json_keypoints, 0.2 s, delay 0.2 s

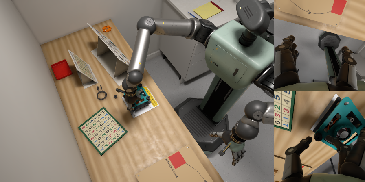R 596 -228 125, -5 -3 -100, -84 -54 5, 38, tips 0 -30 145, 23 103 128, 0 26 147, -23 103 128. L 440 282 278, 0 0 -100, 0 -100 0, 126, tips 0 76 145, 23 -74 147, 0 -74 147, -23 -74 147. Base. Camera 888 263 1222, -29 -43 -86, -80 61 -4
{"right": {"points": [601.7, -224.5, 244.9, 620.8, -212.1, 123.5, 571.7, -243.5, 126.6], "thumb": [0.0, -30.2, 145.3], "index": [23.0, 103.1, 128.5], "middle": [0.0, 25.9, 146.8], "ring": [-23.0, 103.1, 128.5]}, "left": {"points": [439.5, 282.6, 397.9, 439.5, 209.1, 278.1, 439.6, 355.2, 277.6], "thumb": [0.0, 75.7, 144.9], "index": [23.0, -74.1, 146.5], "middle": [0.0, -74.1, 146.5], "ring": [-23.0, -74.1, 146.5]}, "base": [0.0, 0.0, 0.000]}

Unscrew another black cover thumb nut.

{"right": {"points": [601.6, -228.9, 245.0, 621.6, -236.7, 123.6, 569.5, -216.0, 126.7], "thumb": [0.0, -28.1, 145.3], "index": [23.0, 103.4, 128.3], "middle": [0.0, 26.6, 146.8], "ring": [-23.0, 103.4, 128.3]}, "left": {"points": [439.4, 282.4, 397.6, 439.3, 209.0, 277.8, 439.4, 355.1, 277.4]}}
